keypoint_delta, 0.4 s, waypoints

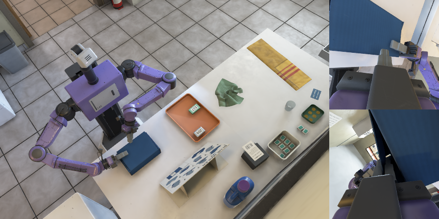R -370 1530 551, 86 11 50, -24 95 19, 10. L -336 1471 615, -13 83 -54, -62 -49 -61, 0. Base. Camera 1637, -7 87 49, 100 8 0

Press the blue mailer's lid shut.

R500501500498509502502491498 L510522493501500500501500500 B500500501
